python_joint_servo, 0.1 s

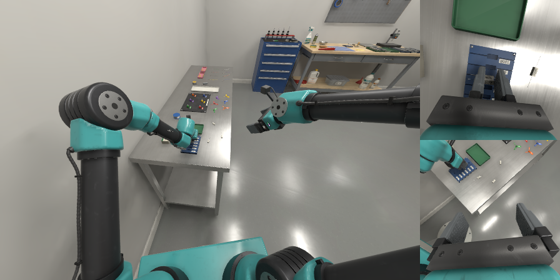R joints -9 -5 129 -8 16 144, 483 -270 306, 64 32 -70, 61 -76 21, 94. L joints -16 47 111 -100 20 -88, 694 20 47, 49 -9 -87, -25 -97 -4, 21. Camera 51 -11 654, 70 -10 -70, -13 -99 0
right.servo_j([-0.153, -0.085, 2.254, -0.135, 0.278, 2.517])
right.gripper.move(0.094)
left.servo_j([-0.279, 0.815, 1.944, -1.752, 0.352, -1.534])
left.gripper.move(0.021)

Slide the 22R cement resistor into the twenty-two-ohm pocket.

right.servo_j([-0.153, -0.085, 2.255, -0.138, 0.278, 2.520])
left.servo_j([-0.255, 0.796, 2.002, -1.974, 0.368, -1.346])
left.gripper.move(0.017)
